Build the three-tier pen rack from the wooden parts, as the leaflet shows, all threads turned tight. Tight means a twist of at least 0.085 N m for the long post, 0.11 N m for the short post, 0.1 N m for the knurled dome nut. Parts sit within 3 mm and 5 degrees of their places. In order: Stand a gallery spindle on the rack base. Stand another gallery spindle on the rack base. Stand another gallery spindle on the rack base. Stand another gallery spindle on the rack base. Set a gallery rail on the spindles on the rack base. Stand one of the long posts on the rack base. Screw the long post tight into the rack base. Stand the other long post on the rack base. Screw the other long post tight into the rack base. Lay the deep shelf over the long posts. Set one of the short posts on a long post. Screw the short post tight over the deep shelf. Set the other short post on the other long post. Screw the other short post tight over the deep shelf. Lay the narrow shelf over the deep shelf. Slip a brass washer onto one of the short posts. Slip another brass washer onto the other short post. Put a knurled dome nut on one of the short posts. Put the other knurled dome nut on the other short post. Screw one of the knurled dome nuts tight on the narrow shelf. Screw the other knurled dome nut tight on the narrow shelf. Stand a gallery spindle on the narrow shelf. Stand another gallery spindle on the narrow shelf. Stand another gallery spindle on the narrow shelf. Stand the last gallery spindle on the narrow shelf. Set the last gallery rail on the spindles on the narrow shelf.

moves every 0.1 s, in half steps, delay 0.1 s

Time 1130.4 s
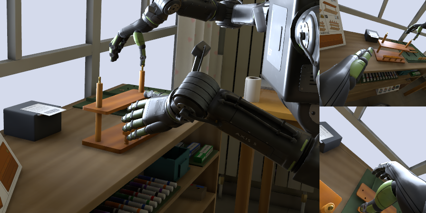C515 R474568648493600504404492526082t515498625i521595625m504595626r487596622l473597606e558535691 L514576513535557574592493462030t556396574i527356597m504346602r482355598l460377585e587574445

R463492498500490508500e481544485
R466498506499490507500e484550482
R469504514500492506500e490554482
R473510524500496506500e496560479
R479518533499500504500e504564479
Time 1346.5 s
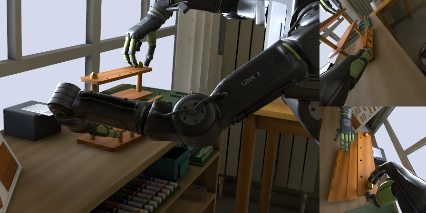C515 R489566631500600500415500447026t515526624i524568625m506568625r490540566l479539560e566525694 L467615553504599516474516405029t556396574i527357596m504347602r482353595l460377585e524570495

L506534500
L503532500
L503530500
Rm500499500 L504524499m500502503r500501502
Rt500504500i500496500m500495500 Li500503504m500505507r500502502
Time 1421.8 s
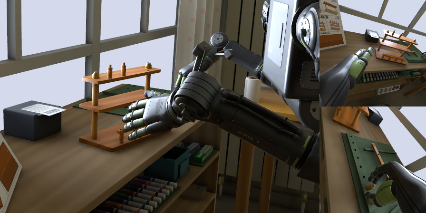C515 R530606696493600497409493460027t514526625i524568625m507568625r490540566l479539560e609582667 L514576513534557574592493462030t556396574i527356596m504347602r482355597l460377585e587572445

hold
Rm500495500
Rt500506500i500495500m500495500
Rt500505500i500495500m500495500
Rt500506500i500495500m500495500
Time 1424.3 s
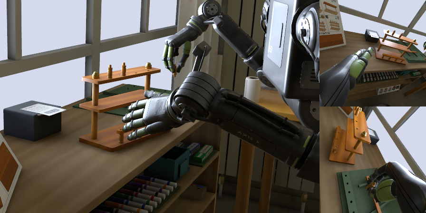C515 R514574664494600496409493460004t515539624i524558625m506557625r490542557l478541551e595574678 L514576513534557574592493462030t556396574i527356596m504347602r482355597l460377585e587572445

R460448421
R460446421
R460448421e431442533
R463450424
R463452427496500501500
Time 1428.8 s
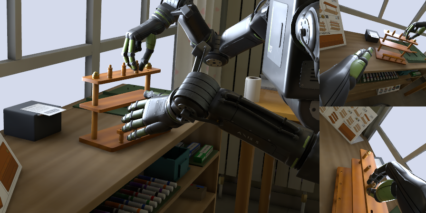C515 R488565609491599492409489460005t515537625i524558625m506557625r490543556l478542551e549561676 L514576513534557574592493462030t556396574i527356596m504347602r482355597l460377585e588572445

Rt500495500i500505500m500505500
Rt500489500i500510500m500510500r500498503l501498502
Rt500492500i500507500m500507500r500497504l500499503
Ri499503500m500504500r500498507l500499504
Rl500499503
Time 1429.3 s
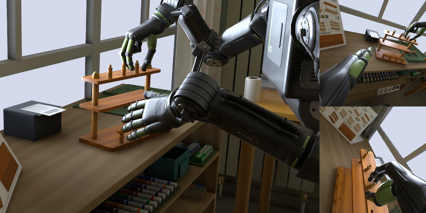C515 R488565609491599492409489460024t514527625i524567625m506567625r490540562l478541554e549562676 L514576513534557574592493462030t556396574i527356596m504347602r482355597l460377585e588572445

Rr500500504l501498504
Rl501498503
R500494500r500500502l501499503
R500488500r500500502
R503480500
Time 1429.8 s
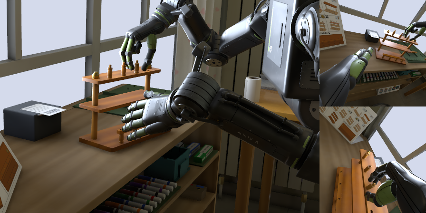C515 R488564609491599492409489460024t515527625i523566625m506567625r490540565l479539559e548561676 L514576513534557574592493462030t556396574i527356596m504347602r482355597l460377585e588572445

R503470500t500499500i500501500m500501500l500500501
R503450503
R504436510
R519448538
R535474570500498500500
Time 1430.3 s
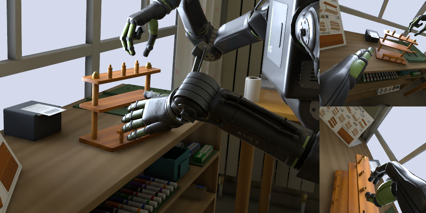C515 R489552612491599493409489460026t514526625i523567625m506567625r490540566l479539559e545555677 L513576513535557574592493462030t556396574i527356596m504347602r482355597l460377585e588572445

R546500590500496500500
R549514596501494499500e619486561
R546520590501494499500e612502540
R542520583501496499500e593532513
R529516556501498499500
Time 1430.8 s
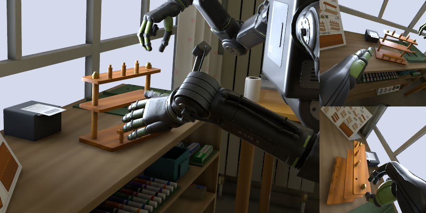C515 R502556638491599493411489456026t514526625i523567625m506567625r490540566l479539559e572555689 L514576513534557574592493462030t556396574i527356596m504347602r482355597l460377585e588572445

hold
R500500503
hold
hold
hold
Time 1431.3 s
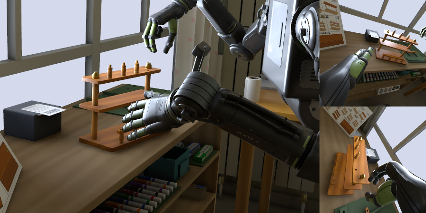C515 R502556639492599493411490456026t514526625i523567625m506567625r490540566l479539559e575557689 L514576513534557574592493462030t556396574i527356596m504347602r482355597l460377585e588572445

hold
R500500497
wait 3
R501500501
R500502508500498500500
R496508524501496499500
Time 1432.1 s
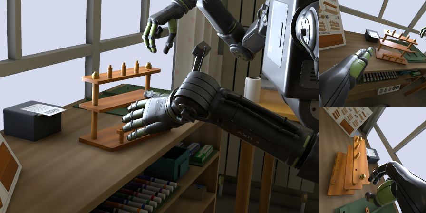C515 R502557639492599493411490455026t514526625i523567625m506567625r490540566l479539559e575557689 L514576513534557574592493462030t556396574i527356596m504347602r482355597l460377585e588572445

R496516544500496497500
R498528565501494496500
R502538583501492496500
R511548600501492496500
R525558614500492497500e552528487
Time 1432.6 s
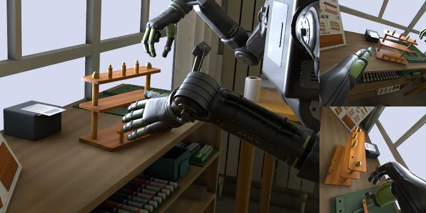C515 R502564655495600493413493451026t514526625i523567625m506567625r490540566l479539559e583563686 L514576513534557574592493462030t556396574i527356596m504347602r482355597l460377585e588572445

R544566621501492499500e564522487
R559570625501492499500e566518487
R573568622503494500500e565512485
R583562612503496500500e565508485
R584552597504498501500e561500487
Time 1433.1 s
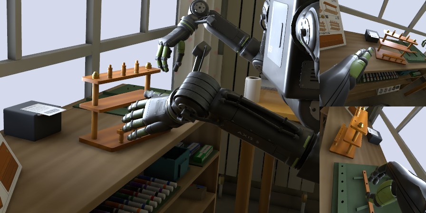C515 R517582688496600493416493446026t514526625i523567625m506567625r490540566l479539559e600568682 L514576513534557574592493462030t556396574i527356596m504347602r482355597l460377585e588572445

R580542578504498501500e551498488
R567530560504498501500e540496491
R546518539504498501500e525496494
R521506518e514496497
hold
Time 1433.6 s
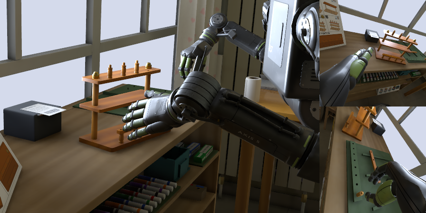C515 R534591705494600496417493444026t514526625i523567625m506567625r490540566l479539559e609568680 L514576513534557574592493462030t556396574i527356596m504347602r482355597l460377585e588572445

R499498499
hold
R499498499500500500500
R499506499
R499524499
R497542497
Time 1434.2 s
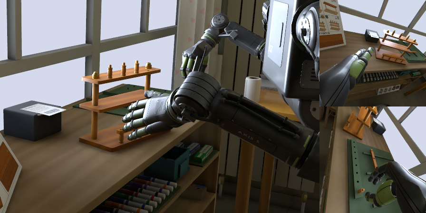C515 R534593705494600496417493444026t514526625i523567625m506567625r490540566l479539559e610568679 L514576513534557574592493462030t556396574i527356596m504347602r482355597l460377585e588572445

R497554497
R499554499
R499542499
R499526499
R499512499
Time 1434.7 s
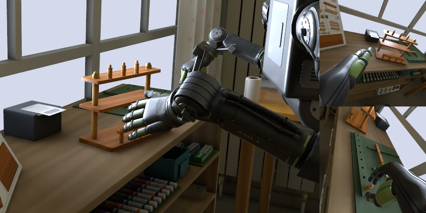C515 R534605705494600496417493444026t514526625i523567625m506567625r490540566l479539559e610572676 L514576513534557574592493462030t556396574i527356596m504347602r482355597l460377585e588572445

hold
hold
Rt501506500i500496500m500496500
Ri500495500
Rt500506500i500495500m500496500
